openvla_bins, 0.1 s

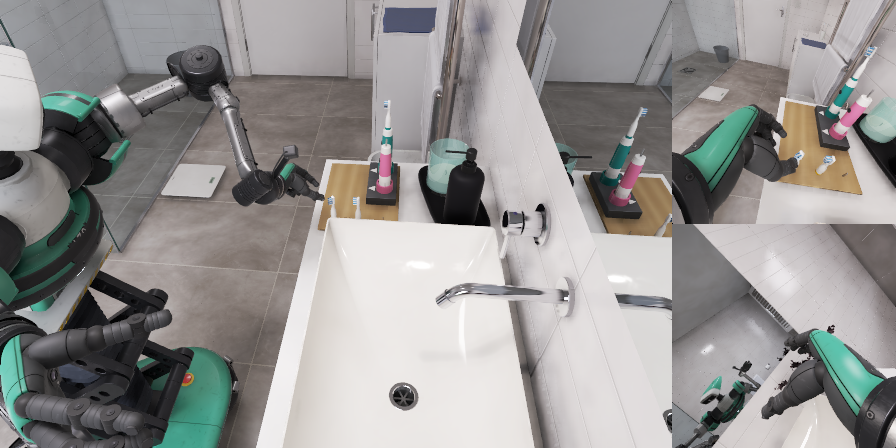R -156 118 376, 98 -15 9, 15 49 -86, 96, tips 15 -12 123, 21 106 124, 4 106 125, -13 107 122, -28 104 102. L -46 -82 1098, 72 35 60, 27 65 -71, 22, tips 15 -21 124, 15 -73 125, 6 -43 75, -10 -40 66, -22 -39 59. Base. Camera 791, -4 -73 -68

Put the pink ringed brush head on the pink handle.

128 128 128 128 128 128 255 128 128 128 128 128 128 128 128 128 128 128 128 128 128 128 128 128 128 128 128 128 60 128 128 128 128 128 128 128 128 128 128 128 128 128 128 128 128 128 128
